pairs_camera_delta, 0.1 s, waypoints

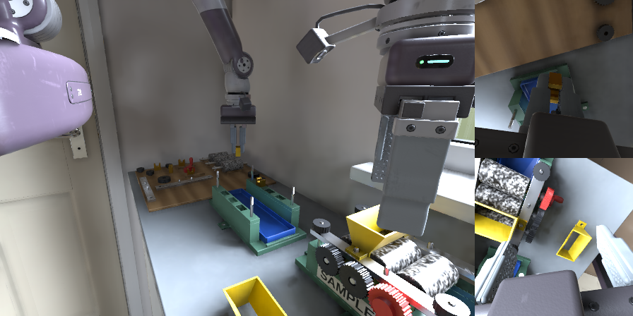R 145 30 221, 0 96 29, -44 26 -86, 94. L 2 -28 684, 0 96 29, 100 0 1, 13. Base. Camera 304, 0 -96 -28

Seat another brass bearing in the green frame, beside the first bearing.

R: position x=+1 y=+0 z=+0 rotation rx=+0.0 ry=-0.3 rz=+0.1 | L: position x=+11 y=+5 z=-26 rotation rx=-0.3 ry=-4.6 rz=-1.3 grip=-13 | base forward=+0 left=+0 turn_left=+0.0
